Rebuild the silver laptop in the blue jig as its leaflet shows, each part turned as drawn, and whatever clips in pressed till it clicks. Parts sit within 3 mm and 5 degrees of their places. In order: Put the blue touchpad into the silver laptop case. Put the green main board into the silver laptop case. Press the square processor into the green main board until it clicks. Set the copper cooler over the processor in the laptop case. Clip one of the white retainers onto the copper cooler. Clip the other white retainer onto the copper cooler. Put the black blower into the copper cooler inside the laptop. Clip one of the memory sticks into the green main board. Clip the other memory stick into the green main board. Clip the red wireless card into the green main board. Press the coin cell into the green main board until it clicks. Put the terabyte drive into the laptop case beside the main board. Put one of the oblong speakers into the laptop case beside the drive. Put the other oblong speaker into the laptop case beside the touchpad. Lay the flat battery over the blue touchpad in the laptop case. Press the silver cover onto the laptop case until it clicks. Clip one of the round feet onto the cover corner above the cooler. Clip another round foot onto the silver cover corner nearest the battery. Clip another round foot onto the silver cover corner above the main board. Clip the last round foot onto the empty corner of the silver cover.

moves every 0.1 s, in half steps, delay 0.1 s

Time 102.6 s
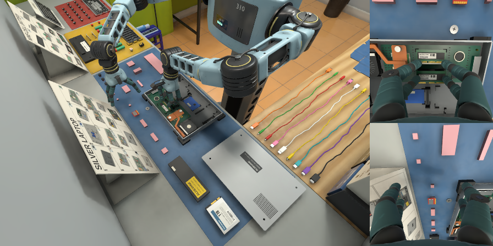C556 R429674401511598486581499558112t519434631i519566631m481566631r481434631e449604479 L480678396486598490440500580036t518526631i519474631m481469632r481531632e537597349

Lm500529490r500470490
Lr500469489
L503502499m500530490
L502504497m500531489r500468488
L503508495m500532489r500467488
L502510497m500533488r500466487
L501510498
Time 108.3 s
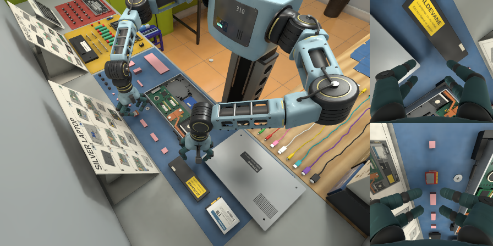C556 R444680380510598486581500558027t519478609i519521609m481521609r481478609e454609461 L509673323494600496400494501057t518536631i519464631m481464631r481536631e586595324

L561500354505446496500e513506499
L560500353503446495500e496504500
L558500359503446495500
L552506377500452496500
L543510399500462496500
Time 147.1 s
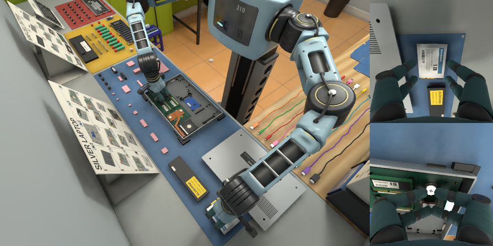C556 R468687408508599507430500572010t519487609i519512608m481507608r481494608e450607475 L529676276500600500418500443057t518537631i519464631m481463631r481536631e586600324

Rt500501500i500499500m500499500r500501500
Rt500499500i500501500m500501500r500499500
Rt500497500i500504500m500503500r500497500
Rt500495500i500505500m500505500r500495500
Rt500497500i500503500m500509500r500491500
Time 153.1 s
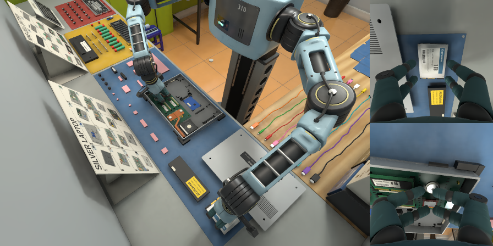C556 R469686408516598515430500571012t519482615i519510609m481510609r481490609e451608472 L530676277500600500418500443057t518537631i519464631m481463631r481536631e585600324

R497508508t500493497i500533509
R495502508t500497497i500533509r500496500
R496500510t500502498i500526508
R499496509t500499499i500507501m500497498r500503498
R501496510t500509493i500483490m500486490r500515490
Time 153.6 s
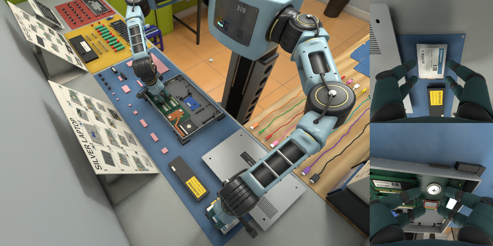C556 R469686407517597517429500571036t519476610i519528613m481518609r481482609e451608471 L529676276500600500418500443057t518537631i519464631m481463631r481536631e586600324

R501496510t500515487i500471477m500478481r500522480
R501494506t500517486i500470474m500479481r500521480
R500492500t500499502i500503503m500511508r500488507
R500492500
hold
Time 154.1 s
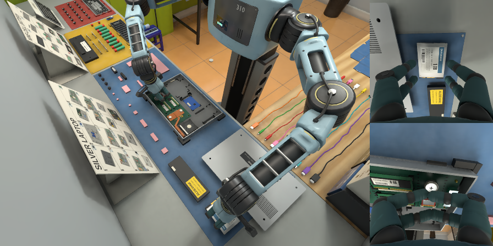C556 R468685409518597517430500571000t519488606i519503599m481506601r481494601e451608472 L529676277500600500418500443057t518537631i519464631m481463631r481536631e586600324

R501496503
hold
Rr500499501
Rm500501500
R501500503t500505500i500495500m500495500r500505500
Rr500505500
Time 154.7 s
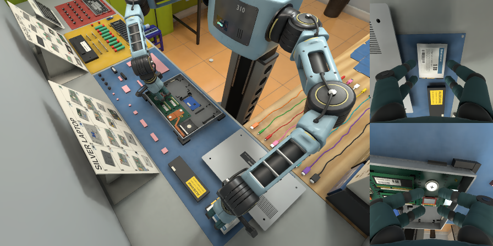C556 R468684408518597517430500571021t519482609i519519609m481518609r481481609e451607472 L529676276500600500418500443057t518537631i519464631m481463631r481536631e586600324

Ri500495500m500495500r500505500
Rt500505500i500495500m500495500r500505500
Rt500501499i500497498m500497498r500502498
Rt500507496i500489493m500489493r500510493
Rt500502499i500496498m500496498r500504498
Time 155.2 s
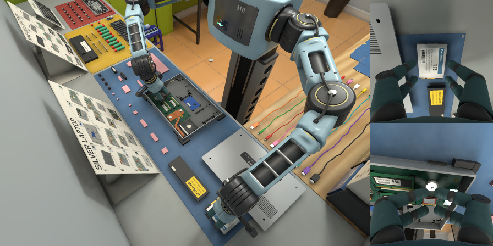C556 R468684408518597517430500571008t519488609i519512609m481512609r481488609e451607472 L529676276500600500418500443057t518537631i519464631m481463631r481536631e586600324

R501500503t500506496i500491494m500491494r500510494
Rt500500501i500500501m500500501r500500501
Rt500498503i500504504m500504504r500497504
R501502503
Rm500503502
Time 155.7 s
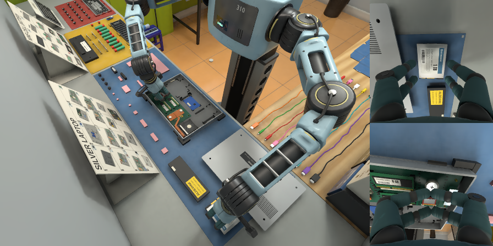C556 R468684408518597517430500571001t519491608i519508607m481508608r481492607e451607472 L529676276500600500418500443057t518537631i519464631m481463631r481536631e586600324

R501502503
hold
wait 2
R501502503
R501504503
R501510503
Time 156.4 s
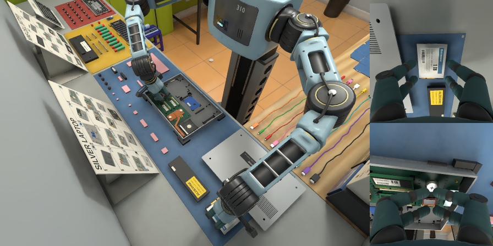C556 R468685408518597517430500571004t519490609i519510609m481510609r481490609e451607472 L529676276500600500418500443057t518537631i519464631m481463631r481536631e586600324

R501514503
R501516503
R502518504
R502522504t500500501i500500501
R500524504
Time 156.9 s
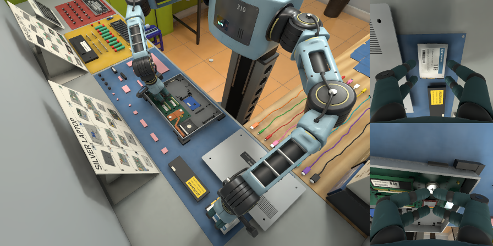C556 R469686408517597516430500571004t519491607i519510607m481510609r481490609e451608471 L529676277500600500418500443057t518537631i519464631m481463631r481536631e586600324

R500524504t500499503i500500503
R498524506t500498503i500502503m500499500r500501499
R498524506t500500502i500499502m500497498r500504498
Rt500501501i500496500m500494496r500506496
Rt500503500i500494498m500492494r500508494
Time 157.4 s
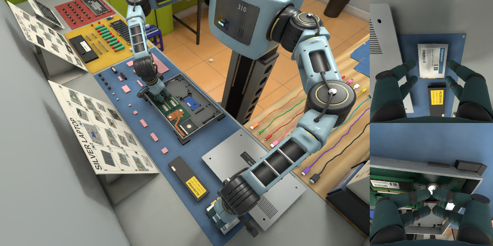C556 R469687408516598515430500571002t518491605i519510605m481508608r481492608e451609472 L530676277499600500418500443057t518537631i519464631m481463631r481536631e585600324

hold
Ri500497500m500496497r500504497
Rt500499503i500500502m500499499r500501499
R496522510i500501503m500500501r500500501
R496524510t500498504i500502504m500501501r500499501
Ri500503504
R496526510m500501500r500499500
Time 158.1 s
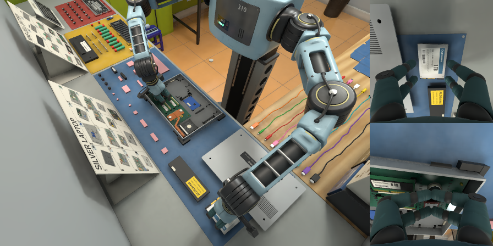C556 R469687408516598515430500571000t518493604i519506604m481507607r481493608e451609471 L530676277499600500418500443057t518537631i519464631m481463631r481536631e585600324

Rt501497504
Rm500501500r500499500
hold
Rt500497504
Rm500499500r500501500
R496524510t500498504
R498504506t500498504r500501499 L494506498
R501484503i500502504 L492512497501502498500
R499472502 L494520498
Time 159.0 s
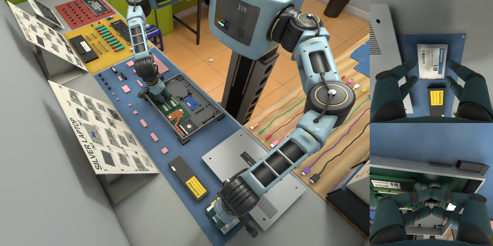C556 R469687408516598515430500571000t519493605i519507605m481508608r481493608e451609472 L529676276500600500418500443057t518537631i519464631m481463631r481536631e585600324

R500466504i500502502r500500501 L499522502
R490460515499502502500t500498502i500502502m500503502r500497502 L504522505
R474456531496502507500 L505522503e486502503
R446464551491504511500m500502501r500498501 L502520504e485506502
R422476571489504514500 L501514503498500499500
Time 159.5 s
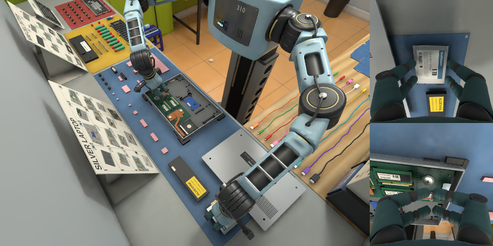C556 R466679411515598515431500572003t519490609i519510609m481509609r481491609e450605475 L529682276500600501417501444057t518537631i519464631m481463631r481536631e583602325

R405486587487506518500e496474607
R398490594485506519500
R395490595483506520500
R395490595483506520500 L501500503
R397490596483506520500
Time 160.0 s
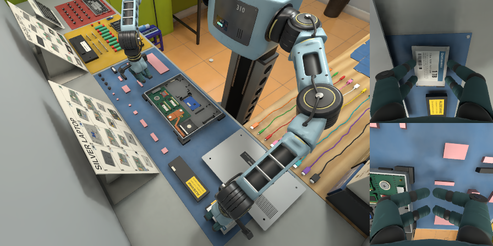C556 R444676429502600502434500575004t519490609i519510609m481510609r481490609e450600499 L529683276501600500417501444057t518537631i519463631m481463631r481536631e582602325

R398490594484506521500
R409490584485506519500
R425492571488506516500
R447494550491504511500
R469496530496502507500
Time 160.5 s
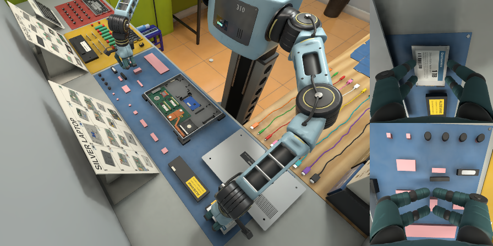C556 R424674447489599491437500578004t519490609i519510609m481510609r481490609e457599520 L528683276501600500417501444057t518537631i519463631m481463631r481536631e582602325

R487498513 Li500499500
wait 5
R503500499 L504502500
hold
hold
hold
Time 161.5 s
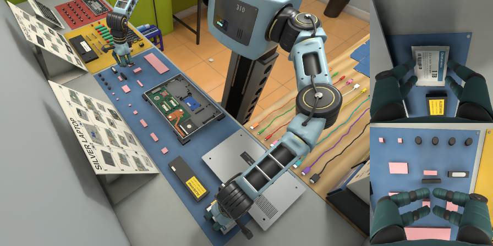C556 R421674449487599490438500578004t519490609i519510609m481510609r481490609e459599522 L529683276501600500417501444058t518537631i519463631m481463631r481537631e582603325

Rt500498503i500502503m500502503r500498503
Rt500487514i500513514m500513514r500487514
Rt500468522i500534523m500534523r500466523 Li500500501
Rt501453519i500548520m500548520r500452520
Rt499459509i500544510m500544510r500456510 Lm500499501
Ri500530501m500530501r500470501 L502502501r500501500
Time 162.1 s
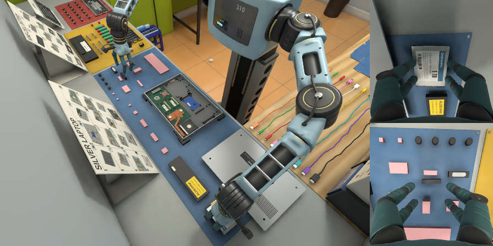C556 R421674449487599490438500578075t520453633i519544632m481544632r481456632e459599522 L529683276501600500418501443057t518537631i519463632m481463631r481537631e582603325

Rt499488498m500515498r500485498
hold
hold
L503504502i500505499m500505499
Lm500510499
Lm500505499
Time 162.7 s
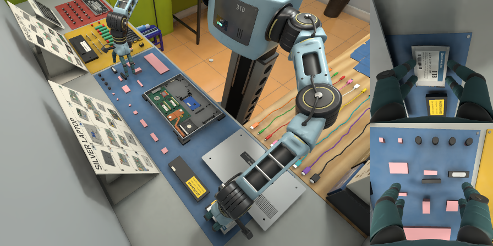C556 R421674449487599490438500578112t519434631i519566631m481565631r481435631e459599522 L529683276501600500418501443057t518537631i519464631m481464631r481538631e582603325

L502504501i500505500m500505500
Li500505500m500500501
Li500505500m500500501
Lt500495499i500507499m500507499r500492499
R501498498 Lt500494499i500509498m500510498r500490499
L502500501t500494499
L500494500t500495500i500509499r500492500
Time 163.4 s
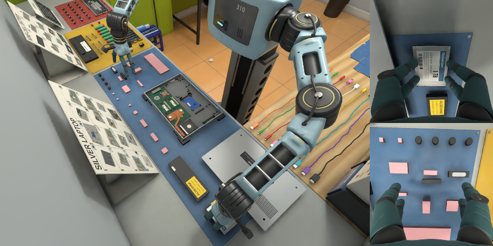C556 R421674449487599490438500578112t519434631i519566631m481565631r481434631e459599522 L529683276501600500418501443049t518534630i519469631m481469631r481534630e582603325

L500476500t500496500i500509499m500509499r500492500
L500458507t500495499i500510498m500510498r500491499
L495442530t500494499i500511498m500511498r500489498
L488440556t500492499i500513497m500513497r500487498
L476452591i500514497m500514497r500486498
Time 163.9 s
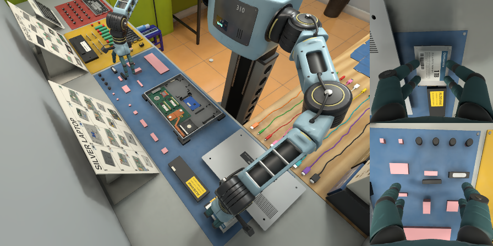C556 R421674449487599490438500578112t519434631i519566631m481565631r481434631e459599522 L528676279501600500417500444048t518534631i519470631m481470631r481534631e585600324

L467470619t500491498i500516496m500516496r500484497
L463484640t500490499i500517496m500517496r500483497
L463494649502498501500t500489498i500518495m500518495r500482496e509484501
L460498652t500488498i500520495m500520495r500480496
L460498652t500487497i500521494m500521494r500479495
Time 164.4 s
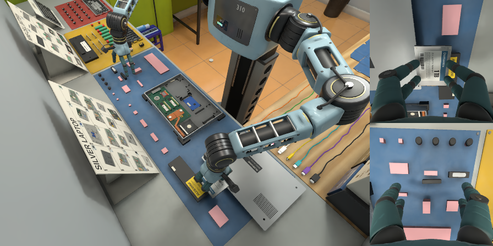C556 R421674449487599490438500578112t519434631i519566631m481565631r481434631e459599522 L520671306500600499418500443048t518534631i519470631m481470631r481534631e592595324

L459500654t500486498i500522494m500522494r500477495
L459498654t500485497i500524493m500524493r500476494
L461500655503498499500t500484497i500525493m500525493r500475494e437490505
L461500655t500483497i500526492m500526492r500473493
L462500653t500482496i500527491m500527491r500472492
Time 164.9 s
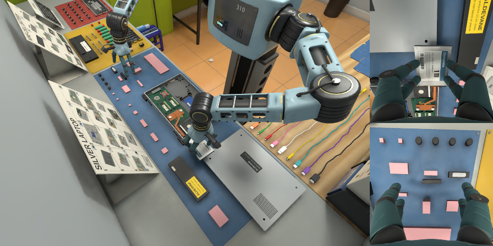C556 R421674449487599490438500578112t519434631i519566631m481565631r481434631e459599522 L511671339500600499418500442047t518534631i519470631m481470631r481534631e584593324

L460498652t500481496i500529490m500529490r500471492
L462498653i500530489m500530489r500470491
L459498654t500480495i500531489m500531488r500468490
L459500654502498501500t500479495i500532488m500532488r500467490
L459500654t500478494i500533487m500533487r500466489
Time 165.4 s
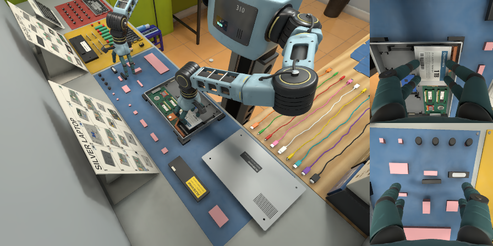C556 R421674449487599490438500578112t519434631i519566631m481565631r481434631e459600522 L502671372501600500419500442047t518534630i519470631m481470631r481534631e564592329

L461500655t500477494i500535486m500535486r500465488e390508573
L462500653t500476493m500536485r500463487e395506583
Re498494499 L463504652t500475493i500537484m500537484r500462486
L464512647
R503498499 L468526629502498501500t500474492i500538483m500539483r500461485
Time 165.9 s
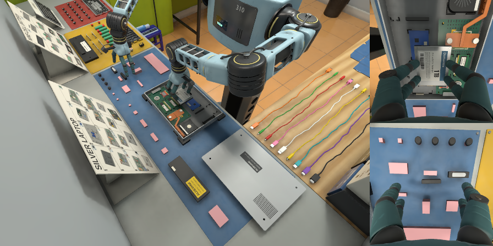C556 R421674449487599490438500578112t519434631i519566631m481565631r481434631e459600522 L493672405501600499419500441047t518534630i519470631m481470631r481534631e540594346

L475540603
L487538565
L495526535
L500514514
hold
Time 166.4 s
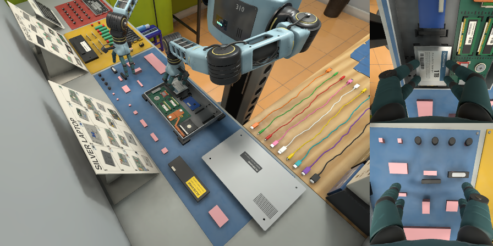C556 R421674449487599490438500578112t519434631i519566631m481565631r481434631e459599522 L488679422501600500420501440047t518534630i519470631m481470631r481534631e529599361

hold
hold
L506502502
L511506502501502503500
L509508501
L506508502
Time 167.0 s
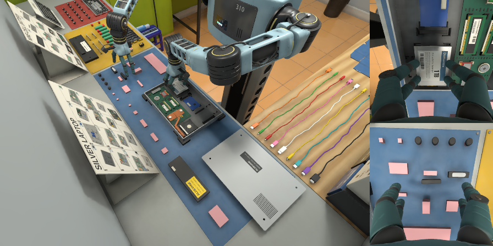C556 R421674449487599490438500578112t519434631i519566631m481565631r481434631e459599522 L489680423500600500419500441047t518534630i519470631m481470631r481534631e529600362

L503510502
L502510501
L503510499
L503508499
hold
